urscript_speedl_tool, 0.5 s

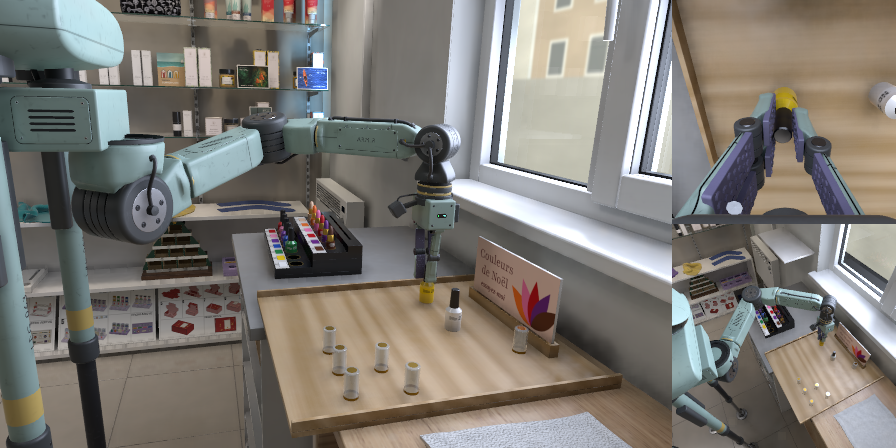R 185 326 898, 0 100 0, 21 0 -98, 14. Base. Camera 402, 1 25 97, 100 -2 0

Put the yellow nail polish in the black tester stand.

speedl(in_tool([-0.054, -0.065, -0.144, 0.00, 0.00, 0.00]), a=5)
rq_move(236)
set_base([0.000, 0.000, 0.000])
